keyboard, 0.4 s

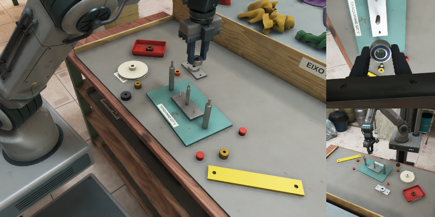R 103 414 639, 0 100 0, 88 -1 48, 35. Base. Camera 661, 0 70 71, 100 0 0

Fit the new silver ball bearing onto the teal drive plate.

> a13 f36 w13 x35
